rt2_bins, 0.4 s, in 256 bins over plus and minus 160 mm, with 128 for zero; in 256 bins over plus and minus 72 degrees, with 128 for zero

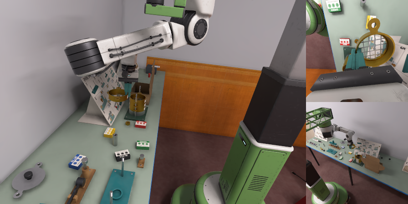R 566 -121 207, -1 0 -100, 98 22 -1, 4. Base. Camera 398 707 586, 4 -90 -44, -99 -9 10

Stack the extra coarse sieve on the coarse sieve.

0 94 58 128 128 128 115 254 128 128 128
